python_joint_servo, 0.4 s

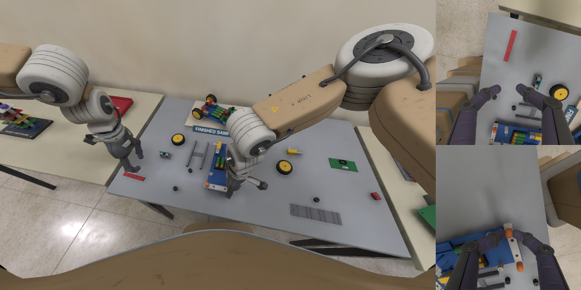R joints 99 -5 -117 110 -61 -2 52, 274 -54 856, 1 2 -100, -87 50 0, 9, tips 0 -12 145, 0 14 146. L joints 112 39 -117 121 -70 7 -6, 338 269 935, 1 0 -100, 100 7 1, 26, tips 0 22 146, 0 -21 147. Torso joints 516. Base. Head 0 54. Camera 93 1 1376, 58 0 -81, 0 -100 0
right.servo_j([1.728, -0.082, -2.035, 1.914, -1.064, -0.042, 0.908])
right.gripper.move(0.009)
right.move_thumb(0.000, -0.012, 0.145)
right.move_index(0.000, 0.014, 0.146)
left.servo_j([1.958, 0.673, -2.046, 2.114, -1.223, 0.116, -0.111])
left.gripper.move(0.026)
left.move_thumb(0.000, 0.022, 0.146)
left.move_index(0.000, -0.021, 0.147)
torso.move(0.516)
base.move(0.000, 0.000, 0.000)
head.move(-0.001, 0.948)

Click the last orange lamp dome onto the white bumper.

right.servo_j([1.713, -0.085, -2.045, 1.903, -1.059, -0.054, 0.900])
right.gripper.move(0.000)
right.move_thumb(0.000, 0.003, 0.138)
right.move_index(0.000, -0.009, 0.135)
left.gripper.move(0.025)
left.move_thumb(0.000, 0.022, 0.147)
head.move(0.001, 0.948)
